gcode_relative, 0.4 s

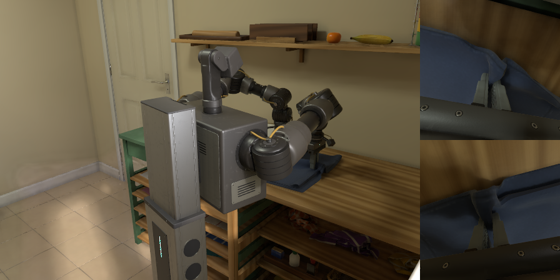R 602 25 36, 1 0 -100, -98 -20 -1, 11. L 568 192 35, 2 0 -100, 98 20 1, 8. Base. Camera -599 -950 704, 52 78 -34, 82 -57 -4

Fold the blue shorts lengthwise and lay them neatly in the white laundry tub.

T1 G91 G1 X-1.0 Y-0.2 Z22.4 A0.0 B-0.7 C0.2 S6.6
T2 G91 G1 X-1.1 Y-0.1 Z22.2 A0.4 B-0.6 C0.0 S5.0
